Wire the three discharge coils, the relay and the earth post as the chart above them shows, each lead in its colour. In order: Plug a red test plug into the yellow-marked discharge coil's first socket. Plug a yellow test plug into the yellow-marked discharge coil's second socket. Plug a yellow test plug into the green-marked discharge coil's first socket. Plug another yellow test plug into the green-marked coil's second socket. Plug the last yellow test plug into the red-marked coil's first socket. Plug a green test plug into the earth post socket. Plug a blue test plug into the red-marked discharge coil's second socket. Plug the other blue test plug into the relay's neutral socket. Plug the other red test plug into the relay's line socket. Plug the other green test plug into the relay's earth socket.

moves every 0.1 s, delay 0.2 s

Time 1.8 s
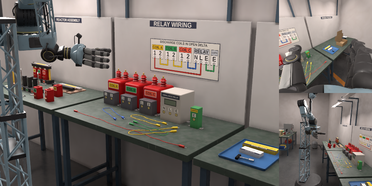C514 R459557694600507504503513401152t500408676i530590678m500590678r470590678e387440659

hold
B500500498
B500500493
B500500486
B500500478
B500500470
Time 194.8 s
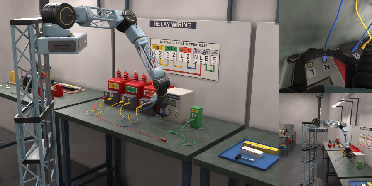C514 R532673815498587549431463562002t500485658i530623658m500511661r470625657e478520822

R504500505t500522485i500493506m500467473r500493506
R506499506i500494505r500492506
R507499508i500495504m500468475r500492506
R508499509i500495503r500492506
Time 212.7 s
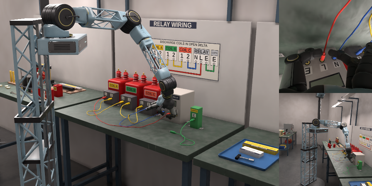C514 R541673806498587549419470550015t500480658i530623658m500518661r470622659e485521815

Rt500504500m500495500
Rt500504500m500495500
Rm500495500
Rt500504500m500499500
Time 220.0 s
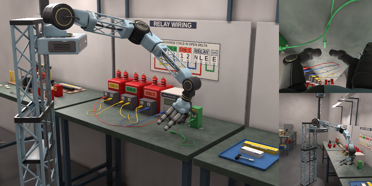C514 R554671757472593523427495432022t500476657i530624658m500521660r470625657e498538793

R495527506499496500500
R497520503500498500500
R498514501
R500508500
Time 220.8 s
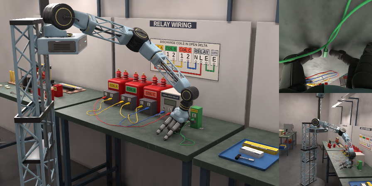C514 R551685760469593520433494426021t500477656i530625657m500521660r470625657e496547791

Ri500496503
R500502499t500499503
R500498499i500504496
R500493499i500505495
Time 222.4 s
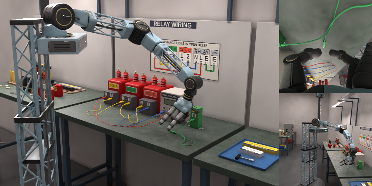C514 R556669756469593520433494426022t500476658i530624658m500521660r470625657e499536793

R495511504
R492520507
R490527508500499500500
R491530507
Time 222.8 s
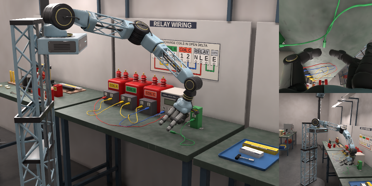C514 R554671757469593520433494426022t500476658i530625657m500521660r470625657e498538793

R494526505
R496520503
R499514501
R500508500
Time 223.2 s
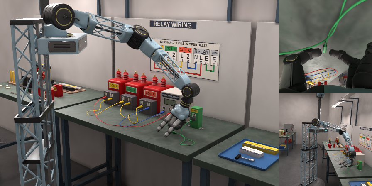C514 R551683759469593519434493425022t500476658i530625657m500521660r470625657e497545792

R500505499
hold
hold
R499503499
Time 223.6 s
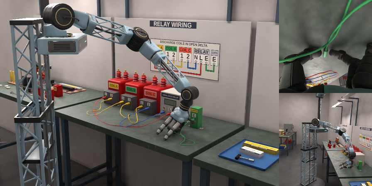C514 R551685760469593520434494425021t500477657i530625657m500521660r470625657e497546791

Rt500499502
Rt500500502m500498500
R499504499t500503501m500495500
R499505499t500503501
Rt500503501m500495500
R498505498m500495500
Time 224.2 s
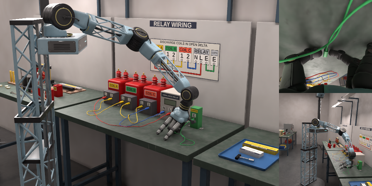C514 R551686760470593520434495425015t500479656i530625656m500517660r470625657e497546791

Rt500502502
R498505498t500502502m500496501
Rt500501500i500498502m500494497r500498501
Rt500509495i500493506m500482488r500495504
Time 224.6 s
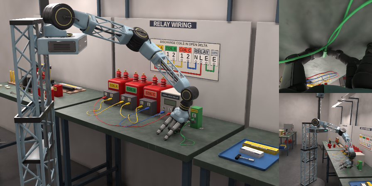C514 R551686760470593520434494425009t500481656i530625656m500514660r470625657e497546791

Rt500517490i500493506m500472479r500493506
Rt500519489i500493506m500471478r500492506
Rt500520489i500493506m500469477r500492506
Rt500520489i500493506m500468477r500492506
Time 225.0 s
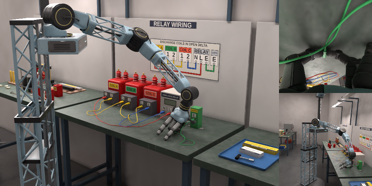C514 R551686760469593519434494425007t500482655i530623658m500512658r470618662e496546791

Ri500492506r500492505
Rm500468476r500492505
Ri500492506r500492505
Rt500521488r500492505
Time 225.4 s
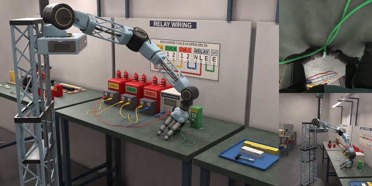C514 R551686760469593519434493425006t500482656i530622659m500511659r470608669e496546792

Rr500492504
R497503501r500493503
R495500502i500492506r500494503
R492495506501501500500
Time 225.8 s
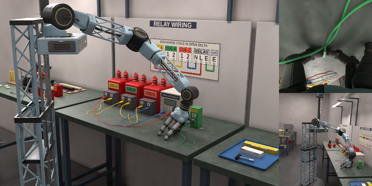C514 R551685760469593519434493425006t500482656i530621660m500512660r470598675e496546792

R489487509501503500500t500520487i500492506
R486477512500507501500i500492506m500468474
R484468513499512502500t500517489i500492505m500471478r500498501
R482464514499518503500t500514491i500492505m500475483r500496502
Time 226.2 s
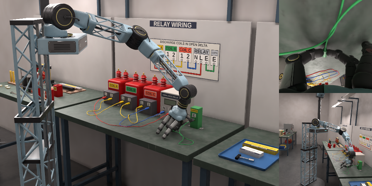C514 R547681763470593520430493429006t500483657i530613666m500512660r470595676e494541797

R482464514499523504500i500492505m500476483r500497501
R484470514499526506500t500516490i500492505m500473480r500499500
R487478514499528506500t500518488i500492504m500470477r500501499e496477510
R491487515500529506500t500520486i500492504m500468474r500502499
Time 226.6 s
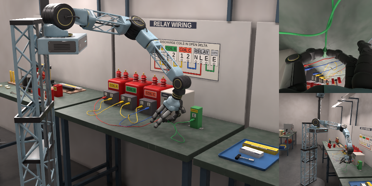C514 R540667769473592527413488453006t500483657i530603672m500512660r470591678e492526806

R493493516500529506500i500494503r500502499
R497498515500529506500
R500501515501529506500
R505502516502529505500
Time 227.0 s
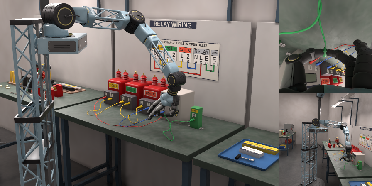C514 R537663776479591537402480493006t500483657i530595676m500512660r470593677e491519807

R507504516502528505500e503495497
R511505517502527504500
R514507517502526504500
R517509518503522503500
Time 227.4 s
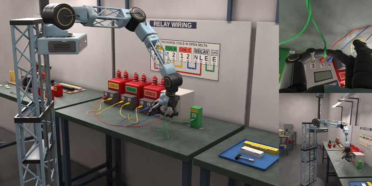C514 R540665783489589545409473531006t500483657i530595677m500512660r470594676e493517806

R518513517502517502500
R516514517501510501500
R514513516501505500500
R510509511
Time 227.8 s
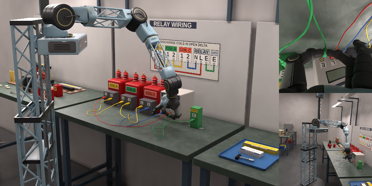C514 R548669790498587549421469552006t500483657i530594677m500512660r470594676e494518804

R507506506500501499500
Rt500519487i500499500m500469476
Rt500516490i500496501m500473481r500497501
Rt500513492i500494502m500478485r500492503
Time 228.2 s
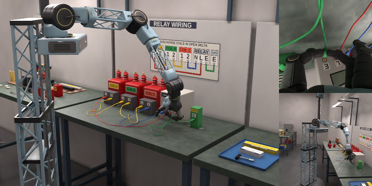C514 R551672793499587549422469554006t500483657i530594677m500512660r470594676e495521803

Rt500510494i500494502m500483489r500494502
Rt500509495i500499500m500484490r500499500
R500500500i500503499r500504499
hold
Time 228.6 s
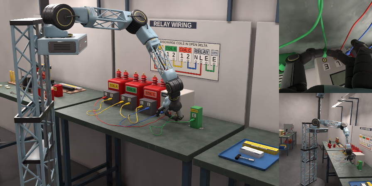C514 R551672793500587549422469554006t500483657i530588678m500512660r470588679e495521803

Ri500504499r500504499
hold
R501499501
R502498505499499501500
R504496509498498502500
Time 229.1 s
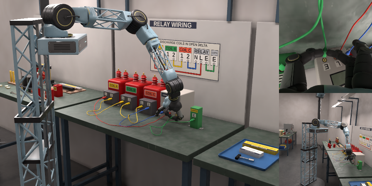C514 R551672794500587549422469554006t500482657i530593677m500512660r470593677e495521803

R505497509497498502500
R506499508
R504501506499499501500
R504502505
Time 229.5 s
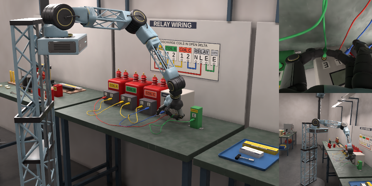C514 R552671796497588547421469553006t500482657i530594677m500512660r470593677e494520804

R503502505
R502502504
R502500504
R503500504
